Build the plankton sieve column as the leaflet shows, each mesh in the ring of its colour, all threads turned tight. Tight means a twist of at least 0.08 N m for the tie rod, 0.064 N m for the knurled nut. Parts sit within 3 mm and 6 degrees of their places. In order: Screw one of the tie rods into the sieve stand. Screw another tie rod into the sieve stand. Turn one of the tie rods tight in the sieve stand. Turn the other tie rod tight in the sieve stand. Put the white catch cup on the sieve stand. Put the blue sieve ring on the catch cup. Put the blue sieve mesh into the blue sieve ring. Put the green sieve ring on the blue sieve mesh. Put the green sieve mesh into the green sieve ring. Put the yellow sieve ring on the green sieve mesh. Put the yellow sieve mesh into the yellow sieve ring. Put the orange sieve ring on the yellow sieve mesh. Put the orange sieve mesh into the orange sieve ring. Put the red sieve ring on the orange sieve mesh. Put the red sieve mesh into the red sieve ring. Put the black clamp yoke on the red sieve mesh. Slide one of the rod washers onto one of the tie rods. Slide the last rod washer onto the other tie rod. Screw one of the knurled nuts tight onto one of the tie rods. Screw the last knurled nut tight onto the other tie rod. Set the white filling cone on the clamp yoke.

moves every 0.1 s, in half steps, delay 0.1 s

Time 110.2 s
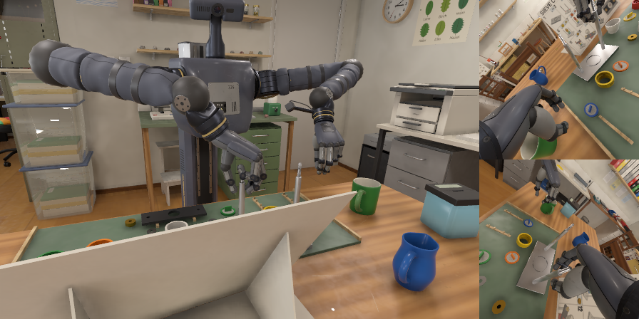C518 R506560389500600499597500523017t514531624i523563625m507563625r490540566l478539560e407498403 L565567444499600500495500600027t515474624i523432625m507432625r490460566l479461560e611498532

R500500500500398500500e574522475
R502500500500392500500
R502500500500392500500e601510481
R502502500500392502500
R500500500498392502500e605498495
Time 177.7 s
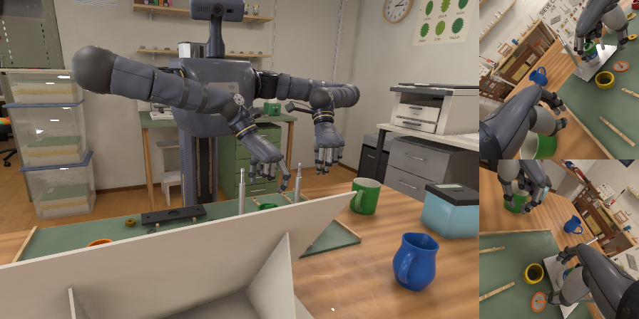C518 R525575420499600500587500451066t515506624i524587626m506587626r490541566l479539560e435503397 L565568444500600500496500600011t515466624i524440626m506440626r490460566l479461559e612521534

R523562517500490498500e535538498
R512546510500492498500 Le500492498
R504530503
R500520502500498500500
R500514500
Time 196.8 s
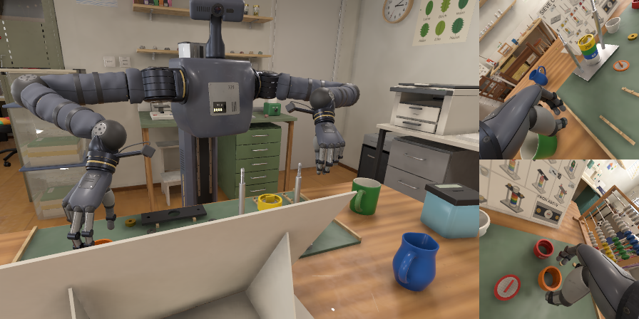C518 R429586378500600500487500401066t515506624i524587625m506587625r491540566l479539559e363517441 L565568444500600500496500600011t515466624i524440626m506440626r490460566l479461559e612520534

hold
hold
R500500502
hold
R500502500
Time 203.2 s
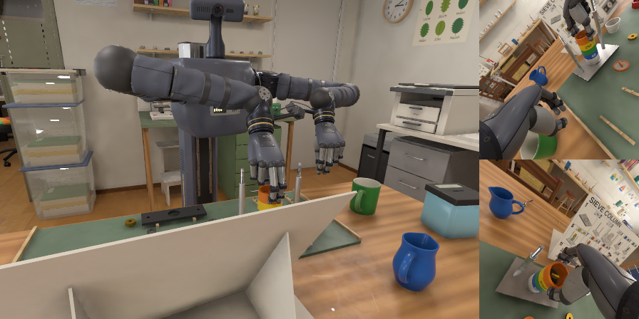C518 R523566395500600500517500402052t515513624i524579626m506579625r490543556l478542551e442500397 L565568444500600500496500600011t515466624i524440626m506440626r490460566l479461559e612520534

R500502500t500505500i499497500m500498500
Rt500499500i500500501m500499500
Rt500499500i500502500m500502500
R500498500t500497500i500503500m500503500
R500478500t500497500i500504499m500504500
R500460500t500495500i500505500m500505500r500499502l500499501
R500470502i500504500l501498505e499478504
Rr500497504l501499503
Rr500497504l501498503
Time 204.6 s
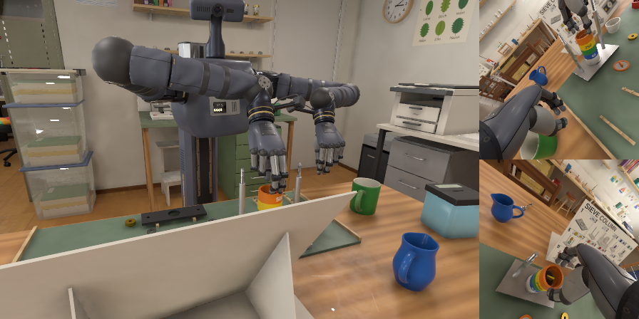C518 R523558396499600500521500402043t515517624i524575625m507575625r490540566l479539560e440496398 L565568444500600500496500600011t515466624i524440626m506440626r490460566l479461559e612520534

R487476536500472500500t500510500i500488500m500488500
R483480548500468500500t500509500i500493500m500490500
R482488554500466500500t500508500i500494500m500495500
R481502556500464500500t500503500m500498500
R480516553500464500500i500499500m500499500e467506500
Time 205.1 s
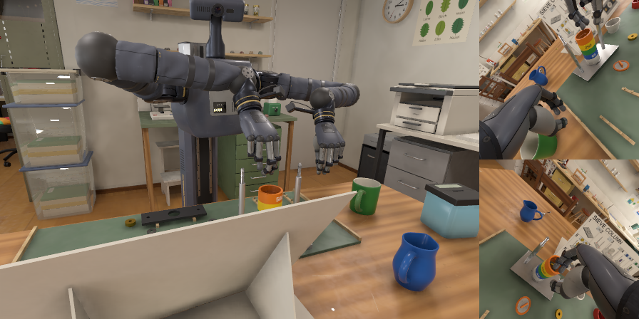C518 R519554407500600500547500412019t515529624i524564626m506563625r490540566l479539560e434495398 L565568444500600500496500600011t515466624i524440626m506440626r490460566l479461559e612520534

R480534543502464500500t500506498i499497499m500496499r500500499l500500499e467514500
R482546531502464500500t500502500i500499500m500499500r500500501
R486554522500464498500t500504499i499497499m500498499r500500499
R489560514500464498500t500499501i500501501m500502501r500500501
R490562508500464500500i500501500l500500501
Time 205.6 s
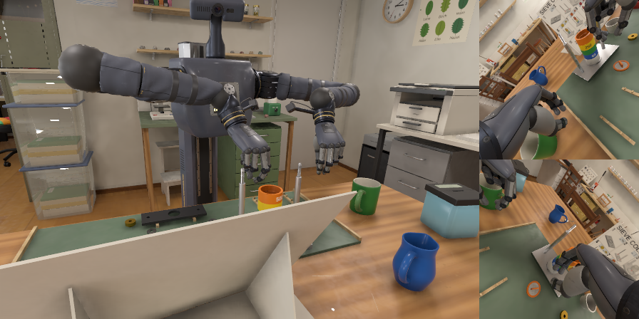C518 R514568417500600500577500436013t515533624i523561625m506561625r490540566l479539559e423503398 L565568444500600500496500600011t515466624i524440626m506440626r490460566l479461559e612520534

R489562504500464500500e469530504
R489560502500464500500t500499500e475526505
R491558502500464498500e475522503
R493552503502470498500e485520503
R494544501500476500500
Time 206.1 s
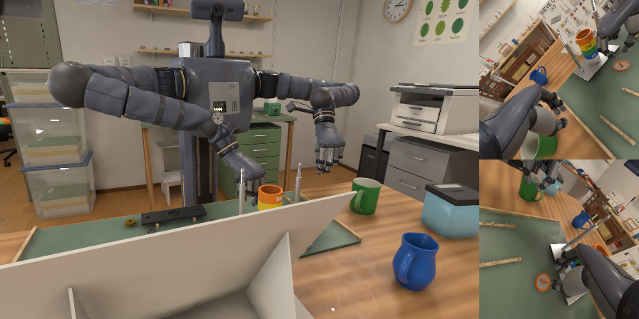C518 R511584418500600500594500465016t515531624i524562625m506563626r490540567l479539560e417509399 L565567444500600500496500600011t515466624i524440626m506440626r490460566l479461559e612519534

R496532501500482500500
R498520502500488500500
R500512500
R500508500
R500506500
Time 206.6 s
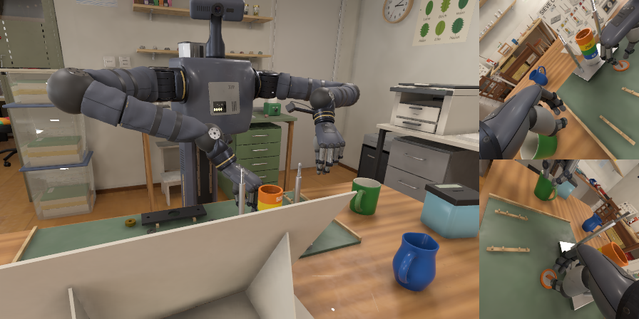C518 R511589418500600500597500474016t515531624i524562625m506563626r490540567l479539560e416512399 L565568444500600500496500600011t515466624i524440626m506440626r490460566l479461559e612520534

hold
hold
hold
R498510500
R498522500
R498522500
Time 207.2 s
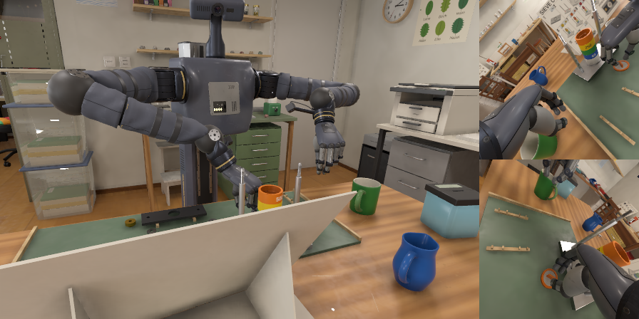C518 R511592418500600500597500474016t515531624i524562625m506563626r490540567l479539560e416514399 L565568444500600500496500600011t515466624i524440626m506440626r490460566l479461559e612520534

R500516500
R500510500
hold
R500500500
hold
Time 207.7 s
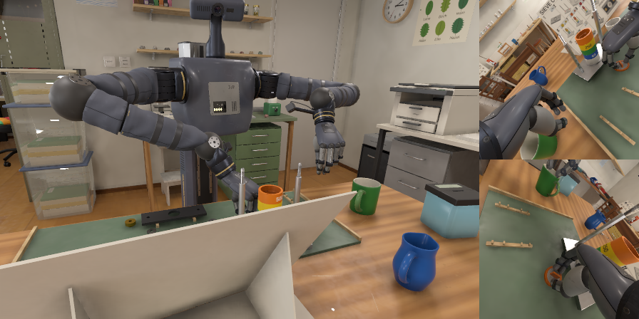C518 R510595418500600500597500474016t515531624i524562625m506563626r490540567l479539560e417515399 L565568444500600500496500600011t515466624i524440626m506440626r490460566l479461559e612520534

Rt500504500i500497500m500495499
R500500500t500505500i500496500m500494499
Rt500505500i500496500m500494500
R500502500t500505500i500496500m500495500
Rt500504500i500496500m500495500
Rt500504500i500496500m500495500
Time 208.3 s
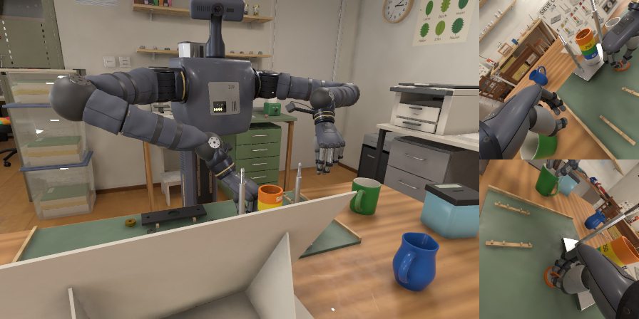C518 R510595418500600500597500474003t515538625i524556625m507554626r490540567l479539560e417516399 L565568444500600500496500600011t515466624i524440626m506440626r490460566l479461559e612520534

Rt500499500i500495500m500500499
Rt500502499i500498500m500498499
R500498500t500507498i499499499m499497498r500500498l500500499
R500488500500502500500t501510497i499499499m499495499r500500497l501500497
R500474500500506498500r500500497
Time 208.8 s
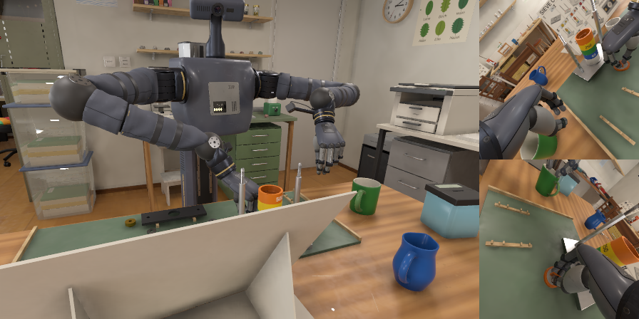C518 R511594418500600500596500473001t515539624i524555625m506553625r490540565l479539559e416515399 L565568444500600500496500600011t515466624i524440626m506440626r490460566l479461559e612520534

R502458498500516500500i499497498m500496498r500500497l501501497e500478498
R506442499500526500500r500500497l501500497
R509432498500532500500r500500497l500500498
R509428498502534500500t500507498i500496499r500500497l500500498
R509426498500536500500
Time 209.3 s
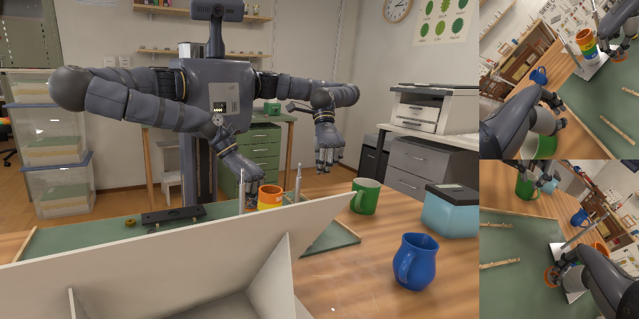C518 R512578417501600501587500451000t515539624i523555625m506553625r490540560l479539555e418509398 L565568444500600500496500600011t515466624i524440626m506440626r490460566l479461559e612520534

R511424496500536502500e531456496 L500500500
R514426492500536502500r500501498l500501499e535450496
R515428487500536500500e535454500
R517436473500536500500
R520448457500534502500r499501499l500501499
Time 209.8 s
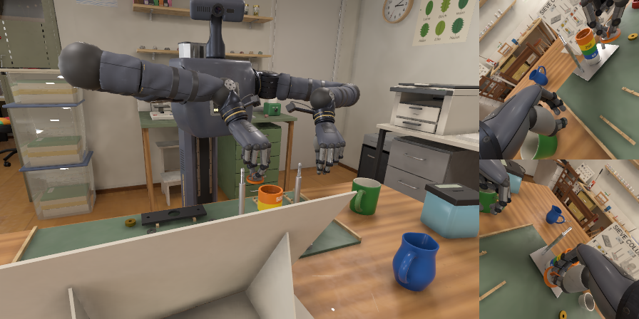C518 R515560414501600500567499426000t515539624i524554625m506553625r490541558l479540553e425499398 L565568444500600500496500600011t515466624i524440626m506440626r490460566l479461559e612520534

R523470441500534502500
R524490435500534500500
R521502441500530500500
R516508450500526500500e527500499
R510510467500518500500
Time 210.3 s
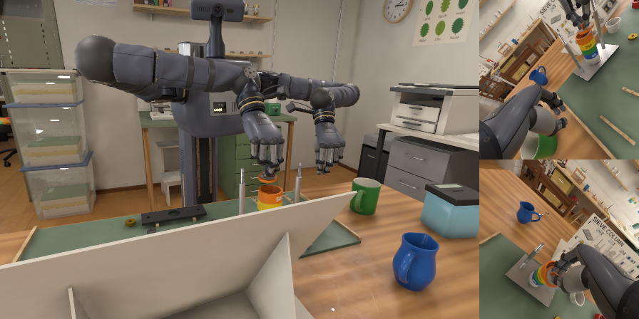C518 R522555398500600501539501408000t515539624i524554625m506553625r490542557l478541552e434496398 L565568444500600500496500600011t515466624i524440626m506440626r490460566l479461559e612520534

R508508481498510500500
R504510491498506500500
R501510496
hold
hold
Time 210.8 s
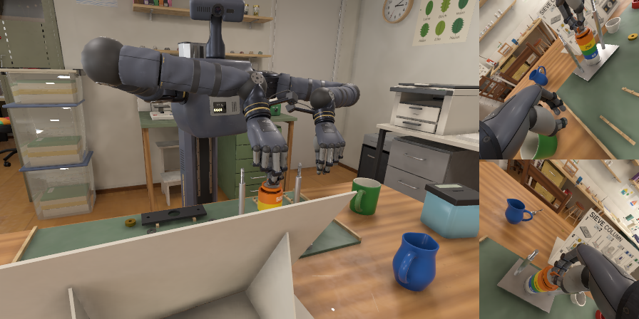C518 R523557395500600500534500406000t515539624i524554625m506553625r490542557l478541552e436497398 L565568444500600500496500600011t515466624i524440626m506440626r490460566l479461559e612520534

hold
hold
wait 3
R498502500493496503500
R498502500489492504500
R500504502491494502500
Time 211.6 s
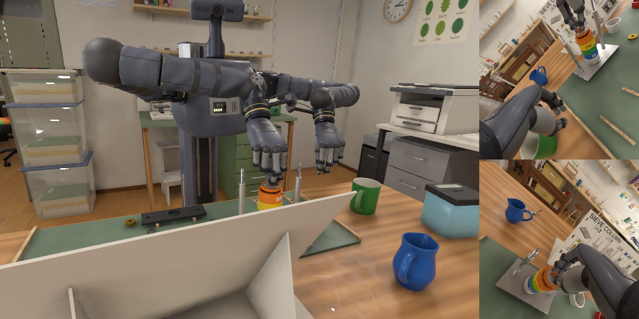C518 R523558395499600497536497407000t515539624i524554625m506553625r490542557l478541552e437497398 L565568444500600500496500600011t515466624i524440626m506440626r490460566l479461559e612520534

R500506500
R500508500
R500510500
R500516500
R500520502
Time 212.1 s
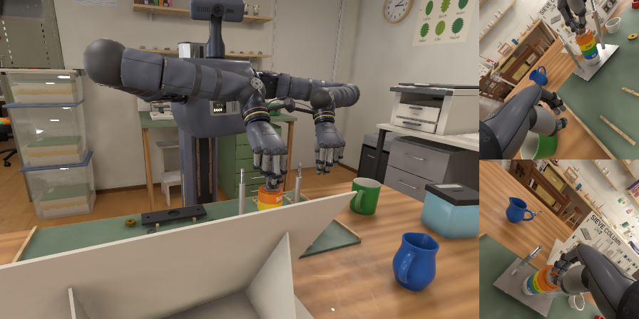C518 R523560394499600494537495407000t515539624i524554625m506553625r490542557l478541552e437498397 L565568444500600500496500600011t515466624i524440626m506440626r490460566l479461559e612520534

R500514502
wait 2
Rt500506498i499497499m500498499
Rt500502500i500499500m500499500
R500498498t500499500i500501500m500501500
Rt500498500i500502500m500502500
R500500500t500497500i500504500m500503500
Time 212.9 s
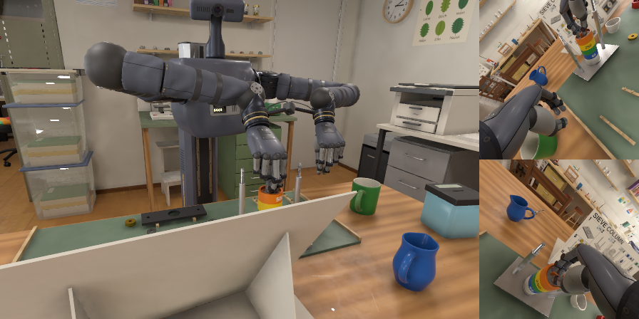C518 R523562395499600494537495407003t515537625i524555625m507554626r490542557l478541552e438499397 L565568444500600500496500600011t515466624i524440626m506440626r490460566l479461559e612520534

R498498500t500496500i500504500m500504500
R498484500t500497500i500502500m500504500r500500502l500500502
R500470500i500501500r500500504l501498503
R500478502r500499503l500499503e498486502
Rr500500502e502488502
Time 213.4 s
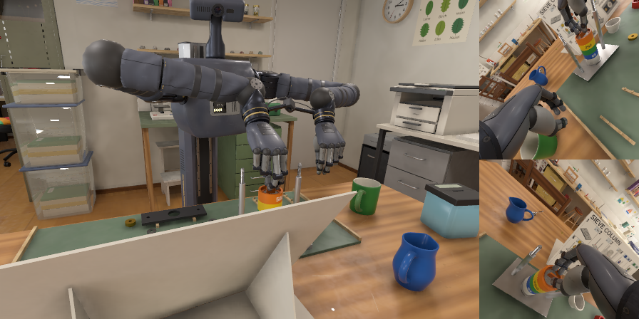C518 R523558394499600494537495407011t515534625i524559625m507559626r490541560l478540555e437497398 L565568444500600500496500600011t515466624i524440626m506440626r490460566l479461559e612520534

Rr500500502l500500502
hold
R500498498t500497500i500504500m500504500r500500502l501500502
R504492489t500488500i500512500m500512500r500500502
R509488473t500481500i500518501m500518500r500500502l500500502
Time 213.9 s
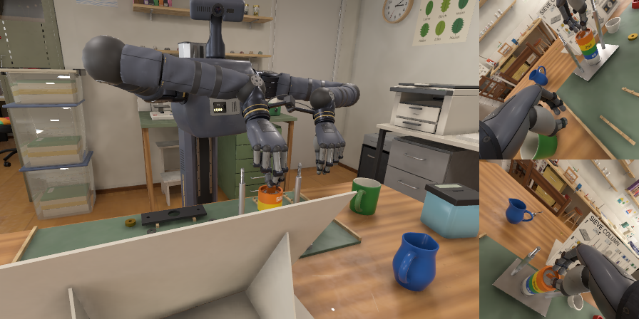C518 R523557394499600494537495407015t515532625i524562625m507562626r490541563l478540557e437496398 L565568444500600500496500600011t515466624i524440626m506440626r490460566l479461559e612520534

R517488444t500477500i500522501m500523500r500500502l500500501
R517490422502500498500i500516500
R489502417r500499501l501499501
R453516424e447512500
R421528446500500498500e420512505
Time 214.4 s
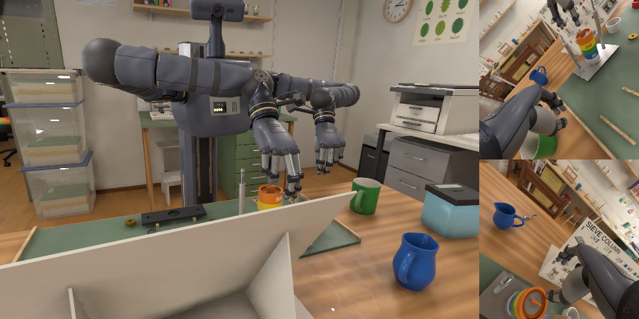C518 R523556376499600496537497407065t515507625i524587626m507587626r490540566l478539559e432498398 L566568444500600500496500600011t515466624i524440626m506440626r490460566l479461559e612520534

R402532469
R397534483502500500500
R396536489502500500500
R396534489
R397534487502500500500e409520538
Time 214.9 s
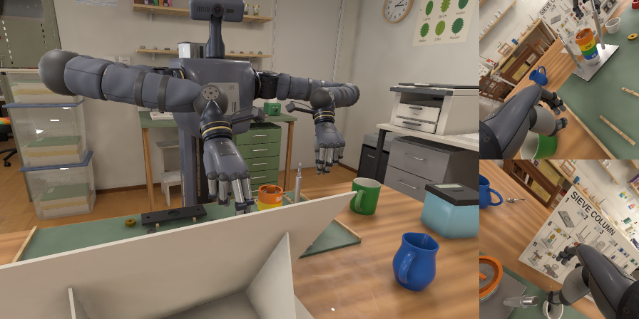C518 R496565369500600497537497407066t515506625i524587626m507587626r490540566l479539560e404505403 L565568444500600500496500600011t515466624i524440626m506440626r490460566l479461559e612520534

R397536487e412514544
R398534489502500498500
R398534489
R397534487502500500500
R397536487
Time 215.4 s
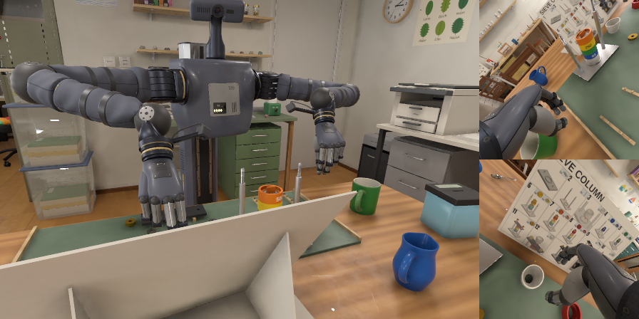C518 R467575365500600498538499407066t515506625i524587626m507587626r490540566l479539560e381511417 L565568444500600500496500600011t515466624i524440626m506440626r490460566l479461559e612520534

R401536487502500500500
R410534489
R423530489
R445524492
R466518496
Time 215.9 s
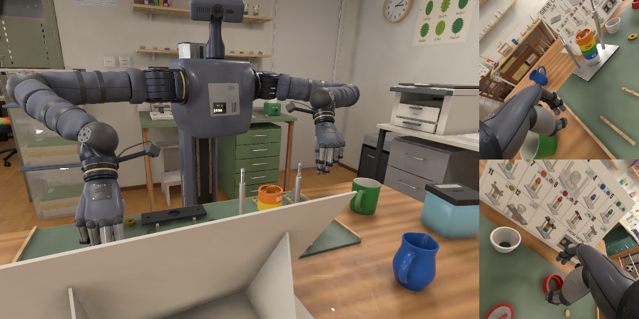C518 R443584362500600500538500407066t515506625i524587626m507587626r490540566l479539560e370514430 L565568444500600500496500600011t515466624i524440626m506440626r490460566l479461559e612520534

R484514499
R494512501
hold
hold
hold
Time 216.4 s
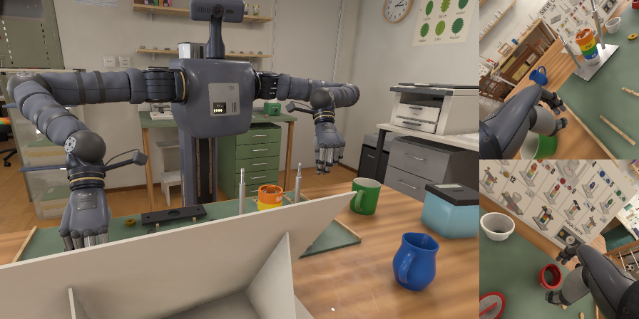C518 R439587361500600500538500407066t515506625i524587626m507587626r490540566l479539560e369514431 L565568444500600500496500600011t515466624i524440626m506440626r490460566l479461559e612520534

hold
hold
R502498500
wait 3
R502504498502500500500
R503510496
R503520496
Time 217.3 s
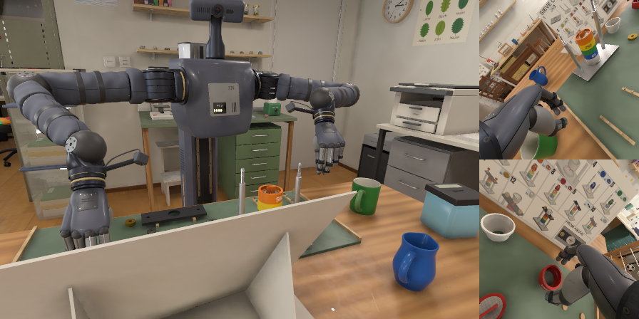C518 R440588361500600500538501407066t515506625i524587626m507587626r490540566l479539560e370514430 L565568444500600500496500600011t515466624i524440626m506440626r490460566l479461559e612520534

R500526498
R500524500500500498500
R500520502
R500512502
hold
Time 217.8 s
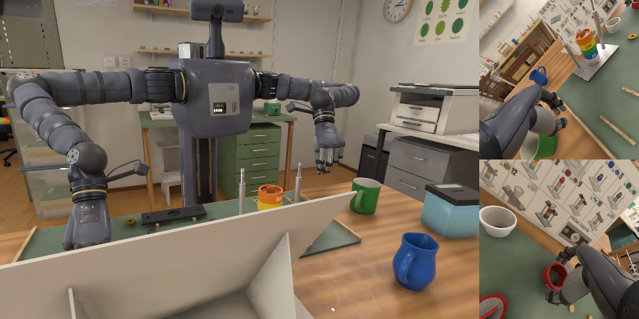C518 R440594361501600501538500407066t515506625i524587626m507587626r490540566l479539560e371515428 L565568444500600500496500600011t515466624i524440626m506440626r490460566l479461559e612520534

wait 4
R498500500
hold
hold
hold
Rt500507500i500496500m500495500
R500502500t500509500
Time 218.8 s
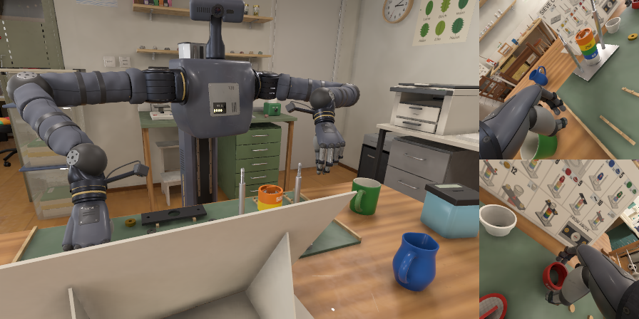C518 R440594361500600501538500407063t515508625i524586626m507586626r490540566l479539560e371515428 L565568444500600500496500600011t515466624i524440626m506440626r490460566l479461559e612520534

Rt500503500i500496500m500495500
Rt500498500i500496500m500495500
Ri500495500
Rt500504499i500499499m500498499
Rt501516498i499495499m500494498r500500498l500501498
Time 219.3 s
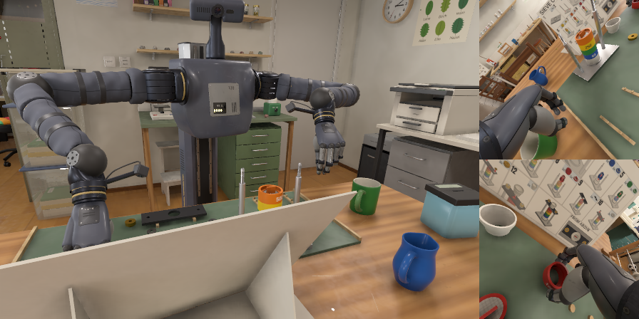C518 R440594361500600501538500407054t515510625i524579626m507579626r490540566l479539560e371515428 L565568444500600500496500600011t515466624i524440626m506440626r490460566l479461559e612520534

R500498500t502527495i499489499m499488497r500500497l501500497
R504488501t502529494i499485498m499485496r500500497l501500497
R514474501t501524496i499487499m500487497r500500497l501501497
R540466505t501520497i499489499m500489498r500500497l501500498
R566460508500502500500t500516498i499492499m500491499r500500497l500500498e524490468
